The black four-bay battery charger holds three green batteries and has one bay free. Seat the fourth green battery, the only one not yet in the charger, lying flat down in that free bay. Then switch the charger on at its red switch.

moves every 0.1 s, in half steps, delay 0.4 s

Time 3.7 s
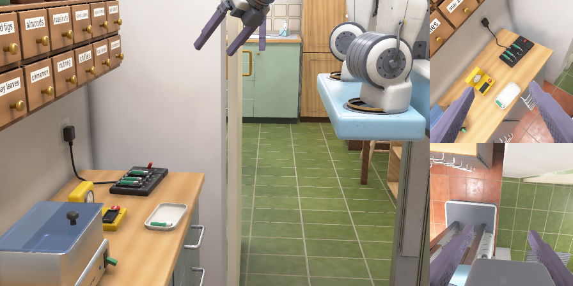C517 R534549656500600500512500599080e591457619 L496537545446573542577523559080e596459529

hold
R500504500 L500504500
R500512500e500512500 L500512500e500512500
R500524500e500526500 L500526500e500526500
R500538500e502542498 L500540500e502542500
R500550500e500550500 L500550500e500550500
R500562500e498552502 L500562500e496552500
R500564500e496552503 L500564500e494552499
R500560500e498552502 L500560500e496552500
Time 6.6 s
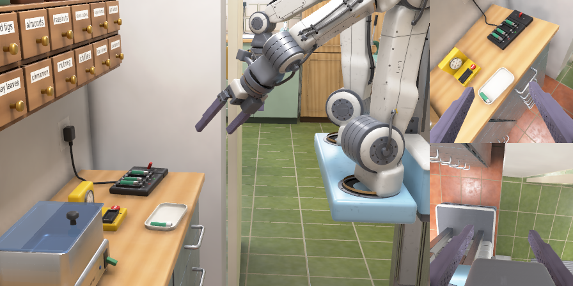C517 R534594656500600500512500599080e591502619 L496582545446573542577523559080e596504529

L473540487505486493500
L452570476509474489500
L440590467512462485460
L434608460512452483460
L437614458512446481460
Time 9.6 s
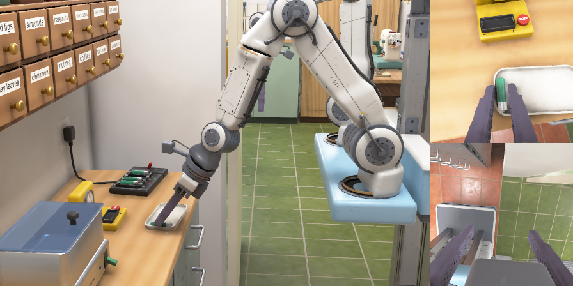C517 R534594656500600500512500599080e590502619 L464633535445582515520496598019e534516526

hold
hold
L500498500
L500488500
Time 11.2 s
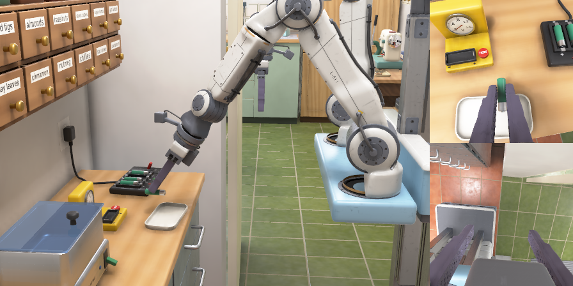C517 R534594656500600500512500599080e590502619 L458621560446583513522499598012e540513538

L487496627
L489498609498500504500
L492498584500500504500
L496498550
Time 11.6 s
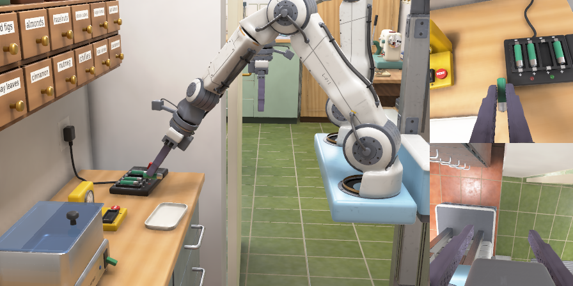C517 R534594656500600500512500599080e590502619 L455619583446583514522499597012e538517549

hold
hold
hold
L486504502
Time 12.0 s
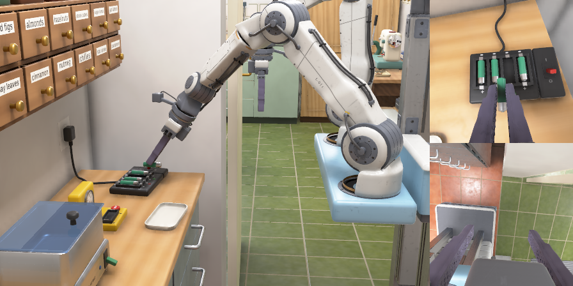C517 R534594656500600500512500599080e590502619 L453618603445582513522500597012e536523559

L471510507
L452520510
L446526512
L450530510
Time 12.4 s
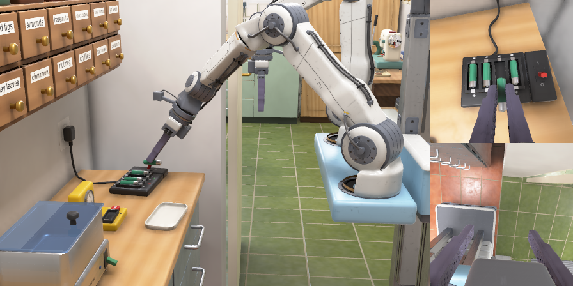C517 R534594656500600500512500599080e590502619 L453618606444582513523500597012e536524561

L461532509
L477530505
L490528503
L498524502
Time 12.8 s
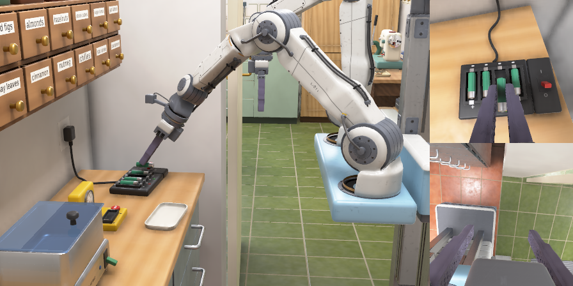C517 R534594656500600500512500599080e590502619 L446621607444582513523500597012e531529562

L500522500
L500514500
L500506500
hold
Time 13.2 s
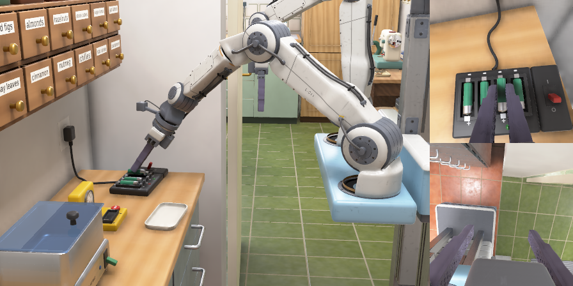C517 R534594656500600500512500599080e590502619 L441626609444582513523500597012e527534564

hold
R491504491498512502500 L500500500500500500505
R478510479496528503460 L500498500
R460516465491548507460 L502488500
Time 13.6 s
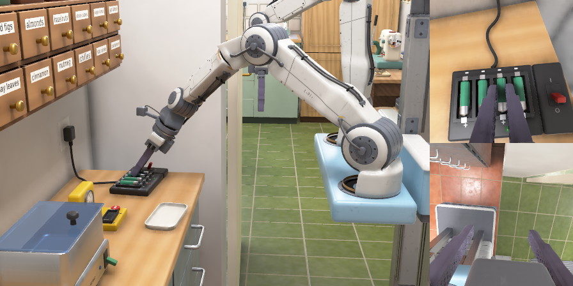C517 R534594656500600500512500599080e590502619 L441629609444582513523500597012e526536565

R445522455489562511460 L502478500502502502500
R436524448484572512460 L506472503499514510500
R432526446482576512500 L512472503498526516500
R432526446482578512500 L517478506498538518500
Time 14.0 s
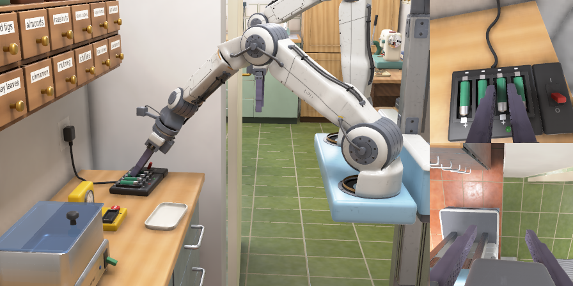C517 R532595654499600499521502598056e590502619 L441629608444582513523500597017e526536565

R434526448481578510500 L521484507500544514500
R435524452481574510500 L525492507503544510500
R439522456481568510500 L525496507503542506500
R444520463481562508500 L523496507503538504483
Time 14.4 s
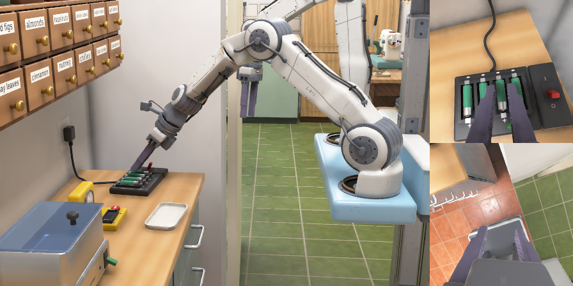C517 R521599645490599492559512580040e586502621 L442625609441578518532502595017e528533563

R451516470483554508500 L521500507502532500500
R455514474483548506500 L520502504500528498500
R454514476485544506500 L519502506498528496500
R443516473481552508500 L521506507497534494500
